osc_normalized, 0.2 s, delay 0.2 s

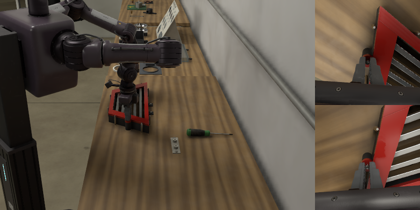R 345 -143 61, 0 0 -100, 82 57 0, 8. L 592 148 61, 0 0 -100, -17 -99 0, 8. Base. Camera -546 -1275 845, 61 65 -45, 74 -68 2

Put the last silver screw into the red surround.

[0.000, 0.000, 0.000, -0.002, -0.002, -0.661, 1.00, 0.003, 0.003, 0.002, -0.006, 0.007, -0.660, 1.00, 0.000, 0.000, 0.000]
